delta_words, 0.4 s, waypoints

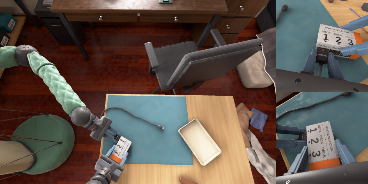R -90 734 -16, 35 67 65, 88 1 -48, 60. L -110 753 51, 74 53 -42, -49 0 -87, 25. Camera 1536, 0 93 37, 100 0 0

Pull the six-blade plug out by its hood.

R right 3 near 1 cw 2 tipright 1 close 10 L left 16 away 8 cw 1 close 25
